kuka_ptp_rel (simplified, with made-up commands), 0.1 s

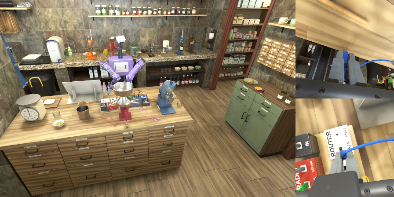R joints 111 -5 33 34 86 117 -102, 653 -195 149, -4 -50 -87, -100 7 1, 11. L joints 115 4 47 61 124 112 16, 495 24 121, -53 -15 -83, 29 -96 -1, 11. Torso joints 761. Base. Camera 2397 -124 1128, -83 19 -53, 21 98 1

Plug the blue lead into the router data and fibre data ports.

R: PTP_REL {A1 -1.33, A2 0.14, A3 0.10, A4 -0.52, A5 -0.15, A6 -1.05, A7 0.49}
R: GRIP(0.0)
L: PTP_REL {A1 0.07, A2 0.11, A3 0.02, A4 0.20, A5 0.03, A6 -0.11, A7 0.08}
L: GRIP(0.0)
